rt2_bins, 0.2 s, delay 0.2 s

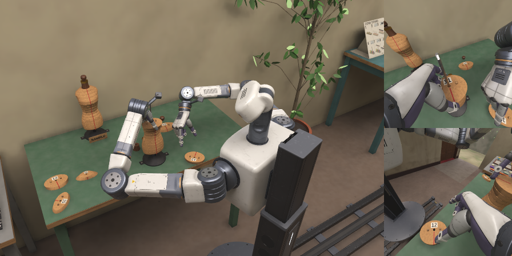R 452 -47 912, -42 -4 -91, -11 99 1, 66, tips 15 -8 124, 15 102 125, 6 44 74, -10 40 66, -22 39 60. L 573 76 1009, -12 -41 -90, -97 25 1, 51, tips 15 -2 125, 15 -92 126, 6 -45 62, -10 -43 56, -22 -42 51. Base. Camera -424 838 1889, 56 -58 -59, -72 -70 1

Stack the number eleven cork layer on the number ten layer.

0 126 125 119 128 128 140 81 128 128 128 128 128 128 128 128 128 128 128 128 128 128 128 128 128 128 128 128 128 156 128 140 128 127 116 128 128 128 128 128 128 128 128 128 128 128 128 128
